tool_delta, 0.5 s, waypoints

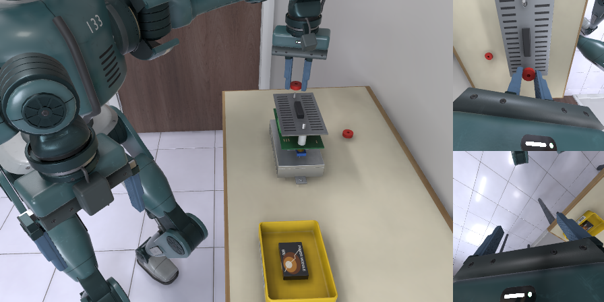R -178 378 279, 0 100 0, 67 0 74, 110. L 143 408 684, 0 100 -1, -97 1 26, 25. Base. Camera 1325, -2 66 75, 100 3 0

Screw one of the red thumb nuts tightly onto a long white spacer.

R500500500 L494501509500499495492
